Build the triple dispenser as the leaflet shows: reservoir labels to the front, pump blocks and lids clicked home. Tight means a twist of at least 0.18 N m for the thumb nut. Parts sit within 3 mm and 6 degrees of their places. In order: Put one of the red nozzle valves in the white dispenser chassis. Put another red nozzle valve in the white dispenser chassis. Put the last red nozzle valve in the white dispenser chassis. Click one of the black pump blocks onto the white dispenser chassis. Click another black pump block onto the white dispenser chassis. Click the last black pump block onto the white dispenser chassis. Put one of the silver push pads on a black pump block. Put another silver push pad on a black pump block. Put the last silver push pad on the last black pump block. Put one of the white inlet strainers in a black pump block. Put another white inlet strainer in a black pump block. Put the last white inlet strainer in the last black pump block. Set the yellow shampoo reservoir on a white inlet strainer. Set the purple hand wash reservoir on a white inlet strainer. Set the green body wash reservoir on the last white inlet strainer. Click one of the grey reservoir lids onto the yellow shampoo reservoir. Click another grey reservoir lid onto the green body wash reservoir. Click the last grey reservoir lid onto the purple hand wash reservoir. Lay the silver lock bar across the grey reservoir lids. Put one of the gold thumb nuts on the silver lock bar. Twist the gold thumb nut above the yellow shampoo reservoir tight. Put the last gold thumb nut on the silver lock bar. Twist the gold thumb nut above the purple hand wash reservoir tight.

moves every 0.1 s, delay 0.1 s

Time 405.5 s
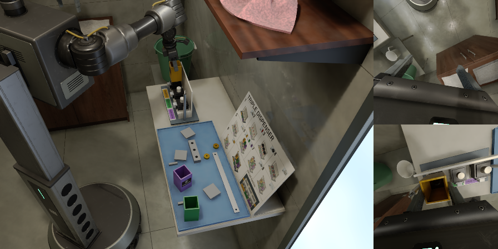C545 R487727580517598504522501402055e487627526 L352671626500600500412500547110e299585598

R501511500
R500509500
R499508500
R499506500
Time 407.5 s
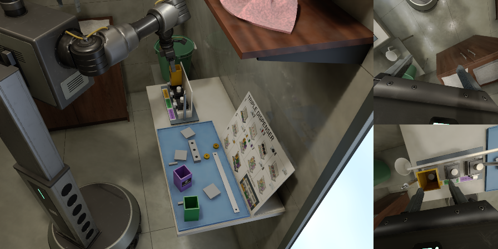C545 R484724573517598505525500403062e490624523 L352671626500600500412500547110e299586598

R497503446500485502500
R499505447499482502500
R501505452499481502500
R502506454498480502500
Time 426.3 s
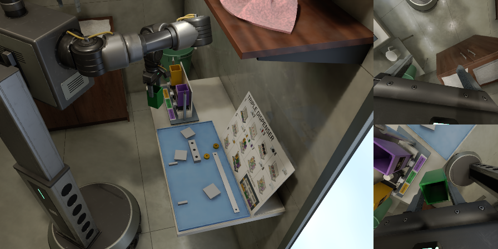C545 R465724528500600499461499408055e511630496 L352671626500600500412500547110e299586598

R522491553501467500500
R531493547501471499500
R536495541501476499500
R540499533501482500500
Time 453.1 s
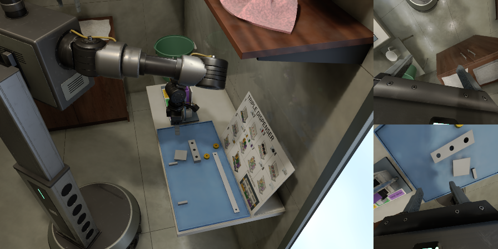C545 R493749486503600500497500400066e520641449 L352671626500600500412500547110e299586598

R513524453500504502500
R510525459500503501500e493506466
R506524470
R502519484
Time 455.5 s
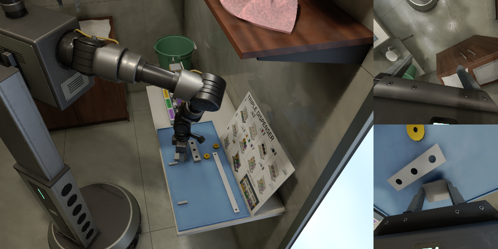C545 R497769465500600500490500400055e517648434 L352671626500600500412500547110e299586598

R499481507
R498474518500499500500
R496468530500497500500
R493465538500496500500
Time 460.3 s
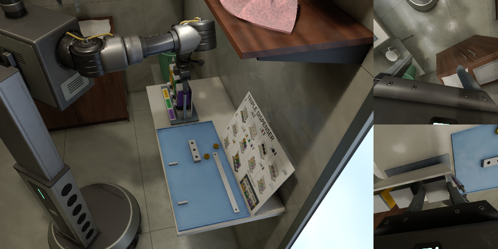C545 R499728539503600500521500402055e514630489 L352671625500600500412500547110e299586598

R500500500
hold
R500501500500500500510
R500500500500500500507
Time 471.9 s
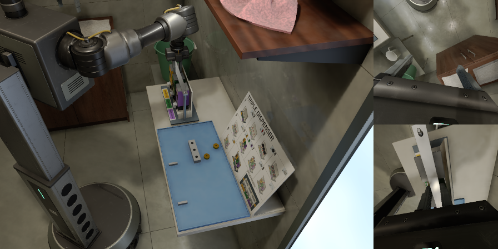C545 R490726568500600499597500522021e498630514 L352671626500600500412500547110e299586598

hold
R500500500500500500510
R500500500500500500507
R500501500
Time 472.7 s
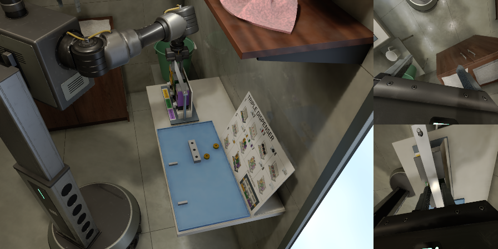C545 R490726568500600499597500522028e498630514 L352671626500600500412500547110e299586598

R502475494
R505464484
R510462472
R514468460e523469463
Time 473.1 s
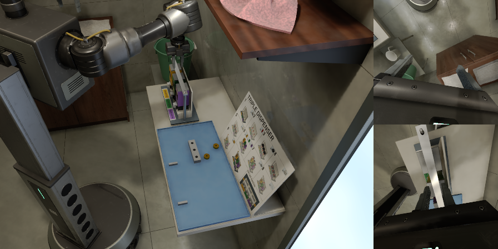C545 R491717566500600500597500522028e501624511 L352671626500600500412500547110e299586598

R517480451e525476456
R518492447500500500504e525488452
R519505446
R519512447
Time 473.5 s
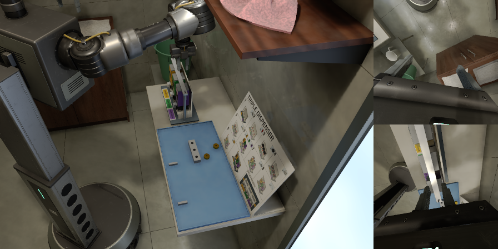C545 R498708545501600500597499522028e511615493 L352671625500600500412500547110e299586598

R518519448
R518522449
R517525451
R517527451
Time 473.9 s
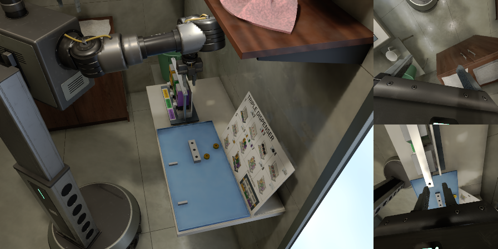C545 R506716523500600500597500523032e519619473 L352671626500600500412500547110e299586598

R516528452
R516528453500500500504
R516530454
R516531455
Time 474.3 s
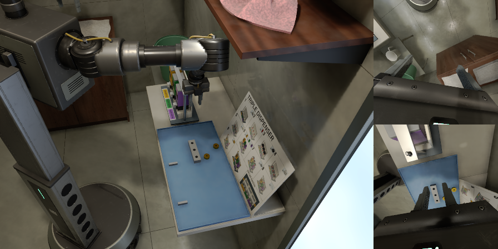C545 R511726506500600500597500522032e521626454 L352671626500600500412500547110e299586598

R516532455
R515532455
R515534456e494517466
R515535456
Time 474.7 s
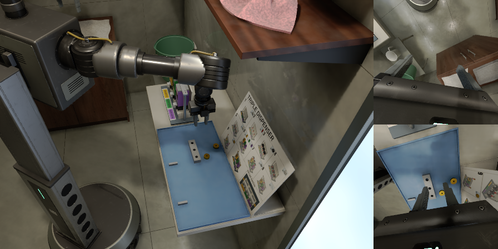C545 R519741485500600500597500523036e520632439 L352671626500600500412500547110e299586598

R515535459
R514535462
R511534470
R507531478
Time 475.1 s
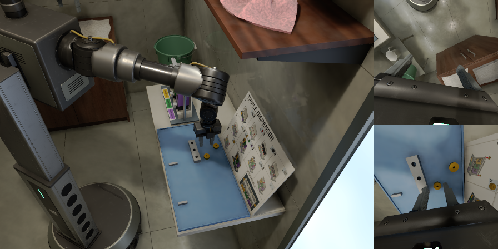C545 R524756468500600500597500522036e518638430 L352671625500600500412500547110e299586598

R504524488500500500500
R501515495
R500508500
hold
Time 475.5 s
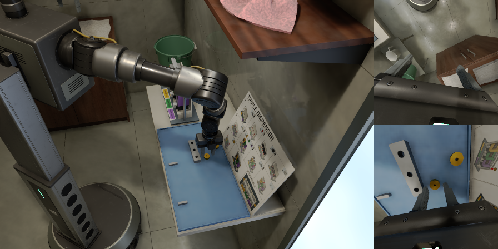C545 R526765464500600500597500522036e518642431 L353671626500600500412500547110e299586598

hold
hold
hold
R498503501
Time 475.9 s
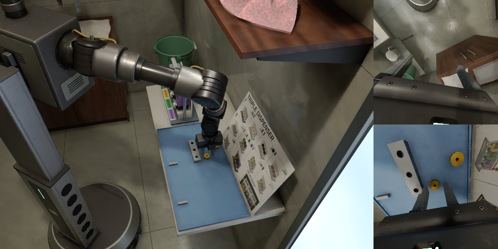C545 R526765464500600500597500522036e518643432 L352671626500600500412500547110e299586598

R497506502
R498508502
R499509501
R500508500
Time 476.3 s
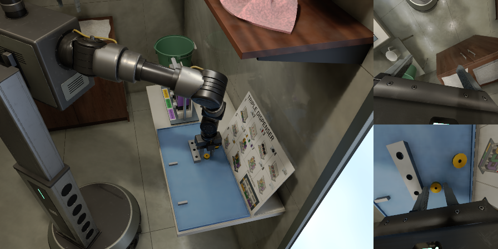C545 R525768464500600500597500522036e518644433 L352671626500600500412500547110e299586598

R500505499
R500502500
hold
R500500500
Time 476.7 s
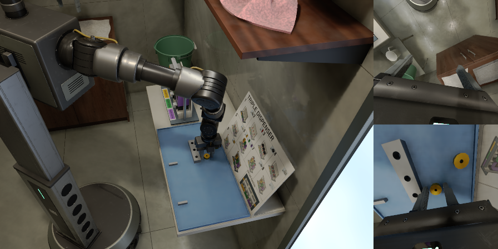C545 R525770464500600500597500522036e518646435 L352671626500600500412500547110e299586598

R500500500500500500479
hold
hold
hold
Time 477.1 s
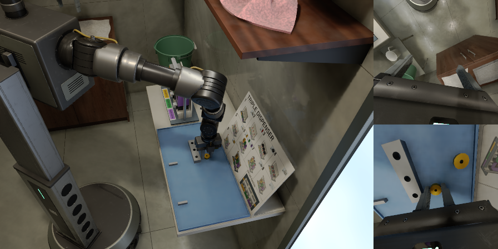C545 R525770464500600500597500522027e518646435 L352671626500600500412500547110e299586598

R500499500
R500493500
R500485501
R497473507500499500500
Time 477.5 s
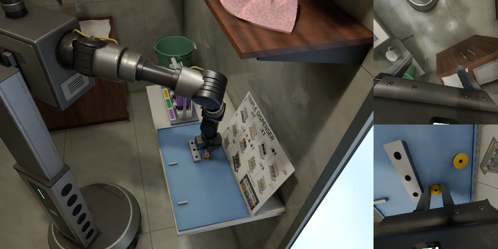C545 R525768464500600500597500522025e518645434 L353671626500600500412500547110e299586598

R495462514500498500500
R491457524500497500500
R489457531500495500500
R488460536499493500500
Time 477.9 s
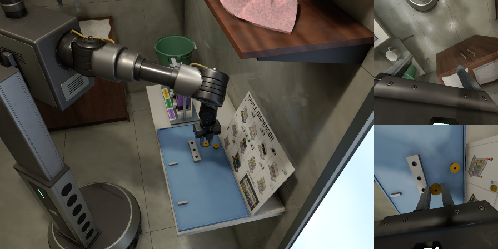C545 R523755470500600500597500525025e518639429 L352671625500600500412500547110e299586598

R488462539499491501500
R487464542499490501500
R486466543500490500500
R485469544500491500500
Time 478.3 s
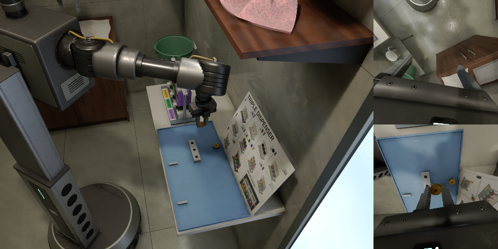C545 R519739486500600500593500536025e520635435 L352671626500600500412500547110e299586598

R485470545500491500500
R484472546499490500500
R485472547500490500500
R485474547500491500500
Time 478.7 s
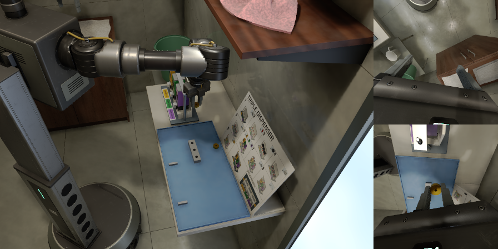C545 R512725507500600500586500551025e521631450 L352671625500600500412500547110e299586598

R484475547500491500500e496481546
R484476547500490500500e492476549
R484476548500490500500e488472550
R484478548500490500500e485476548
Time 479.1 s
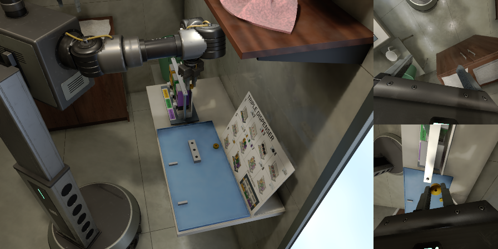C545 R506715526500600500579500562025e520624470 L353671626500600500412500547110e299586598

R484479550500490500500
R484481549500491500500
R484482550500491500500
R483484551501490500500e472482547
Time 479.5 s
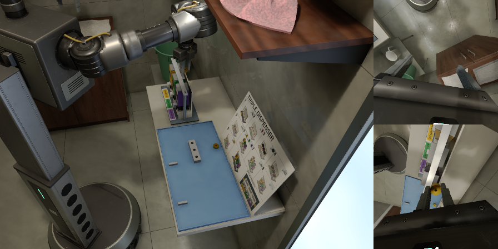C545 R499706547500600499569501572025e513616490 L352671626500600500412500547110e299586598

R483486552501490500500e468482547
R483490552501490500500
R483496552500491500500
R483504551500491499500
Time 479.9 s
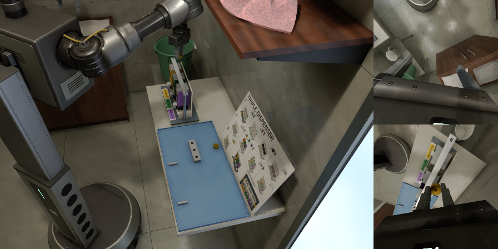C545 R493701566499600500560500580025e500610509 L352671626500600500412500547110e299586598

R484511550501492499500
R486521544501494500500
R488529538501496500500
R492532526500497499500
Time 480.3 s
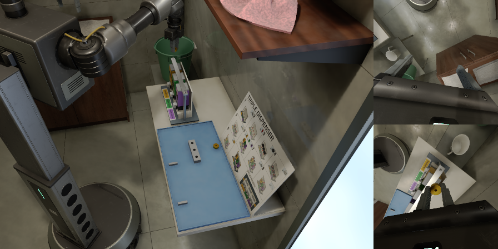C545 R486707588499600500550501587025e482616528 L352671626500600500412500547110e299586598

R496529515
R499522505
R500515501501500500500
R501507499
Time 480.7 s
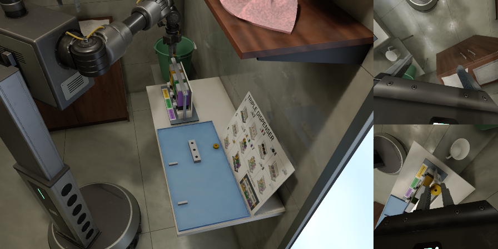C545 R484718595500600499548500588025e470628536 L352671626500600500412500547110e299586598

hold
hold
hold
R500500500
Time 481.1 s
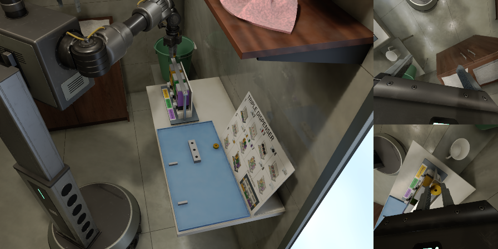C545 R484719594500600500548500588025e471629536 L352671626500600500412500547110e299586598

R500501499
R500503499
R500505499
R500506500
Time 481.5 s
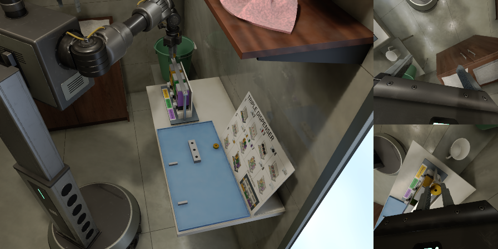C545 R484720594500600500548500588025e471629536 L352671626500600500412500547110e299586598

R500506500
R500504500
hold
hold
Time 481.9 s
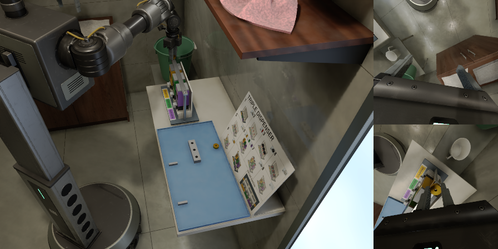C545 R484722594500600500548500588025e470631536 L352671626500600500412500547110e299586598

R500501500500524500500
R500501500500548500500
R500501500500559500500
R500501500500560500500
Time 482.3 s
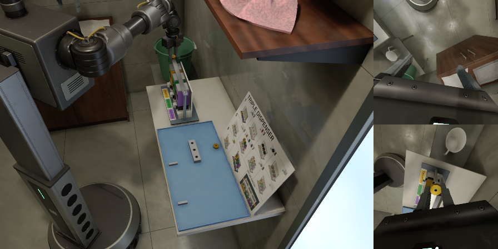C545 R484722594500600500580500560025e469633537 L352671626500600500412500547110e299586598

R500501500500561500500e495507501
R500501500500560500500e498503500
R500501500500560500500e500500500
R500501500500560500500e500500499
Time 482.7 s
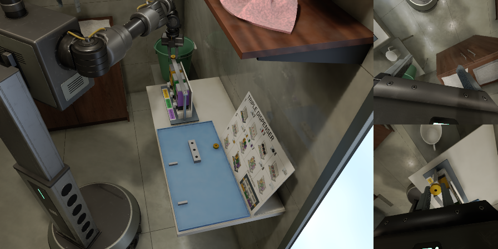C545 R484722594500600500599500488025e467636537 L352671626500600500412500547110e299586598

R500501500500560500500e500501499
R500501500500560500500e499501500
R500501500500560500500e500500499
R500501500500560500500e500500499
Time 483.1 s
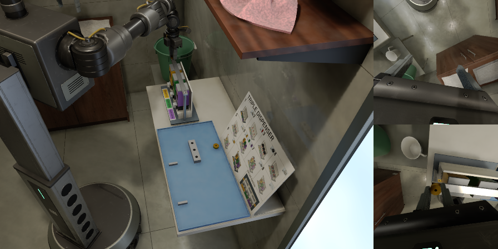C545 R484722594500600500546500411025e467636537 L352671626500600500412500547110e299586598

R500501500500560500500e500501499
R500501500500561500500e500501499
R500502500500560500500e500500499
R500502500500560500500
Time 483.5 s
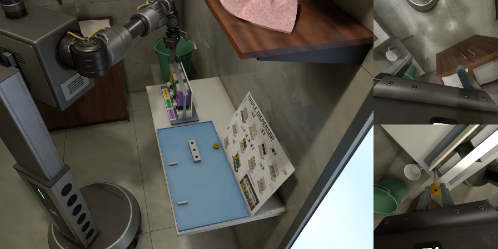C545 R484722594500600500462500407025e468636537 L352671626500600500412500547110e299586598

R500502500500560500500e500501500
R500502500500560500500e502500499
R500502500500561500500e502499499
R500502500500560500500e499502500
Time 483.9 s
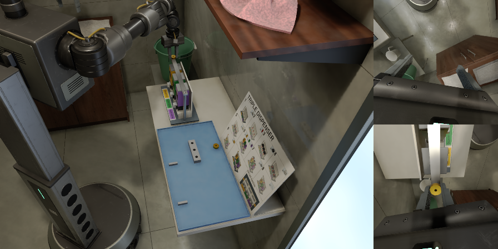C545 R484722594500600500409500459025e467636537 L352671625500600500412500547110e299586598

R500502500500560500500e499502500
R500502500500560500500e500501500
R500502500500560500500e499502500
R500502500500556500511
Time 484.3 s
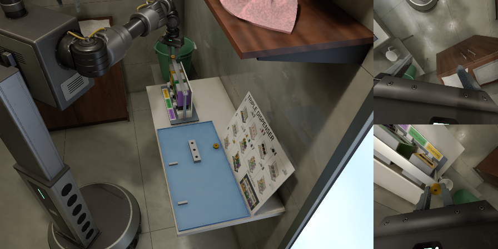C545 R484722594500600500414500552025e467636538 L352671626500600500412500547110e299586598

R500502500500537500500
hold
R501500500
R500498500500496500500
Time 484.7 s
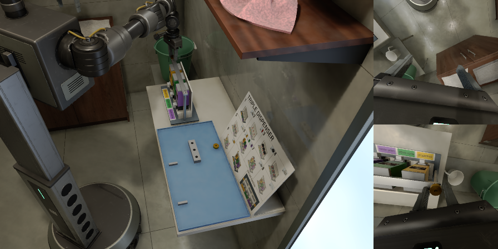C545 R484723594500600500444500583036e465638538 L352671626500600500412500547110e299586598

R500497500500476500500
R500497500500453500500
R500498500500442500500
R500499500500440500500
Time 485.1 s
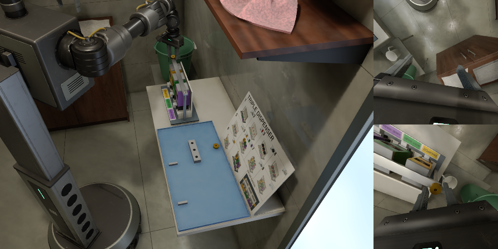C545 R484722594500600500414500551036e467636538 L352671626500600500412500547110e299586598

R500500500500439500500
R500500499500439500500
R500499499500440500500e504494498
R500499500500440500500e501499500
